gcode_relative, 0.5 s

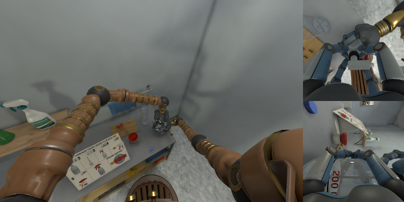R 579 -97 133, -16 99 1, 69 11 71, 4, tips 0 -18 174, 5 -4 173, -5 6 173, -20 2 171. L 591 -163 216, 1 2 -100, 34 -94 -1, 50, tips 0 35 179, 34 0 179, 0 -34 179, -36 0 179. Base. Camera 118 -14 1038, 67 -9 -74, -14 -99 0

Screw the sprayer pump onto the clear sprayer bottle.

T1 G91 G1 X0.0 Y0.0 Z0.0 A0.0 B0.0 C0.0 S0.0
T2 G91 G1 X-0.6 Y-1.2 Z30.2 A0.0 B0.0 C0.0 S50.4
